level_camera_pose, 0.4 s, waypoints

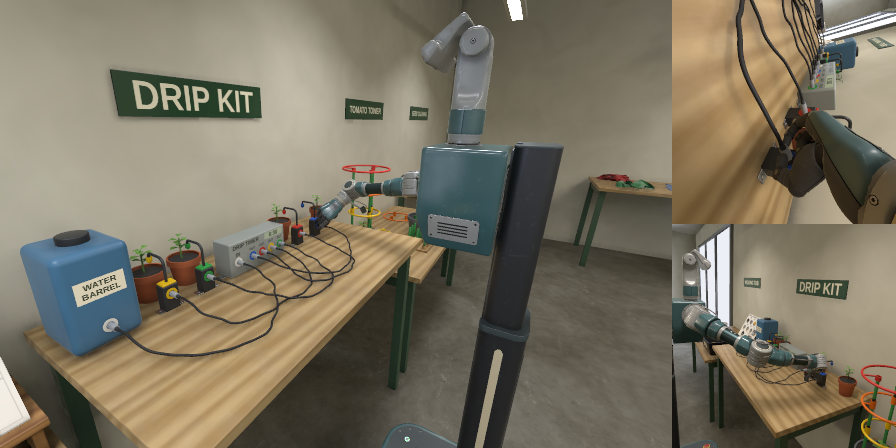R -60 471 1367, -52 81 28, -46 1 -89, 2, tips 18 34 106, 20 58 107, 7 45 63, -10 43 56, -22 42 51. Base. Camera 513, 0 31 95, 100 -2 0
R485618592448581528454501411002t500500500i500500500m500500500r500500500l500500500 B500500500

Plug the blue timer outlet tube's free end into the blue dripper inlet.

R484617592448581528454501411000t501515492i502485490r500499500l501500500
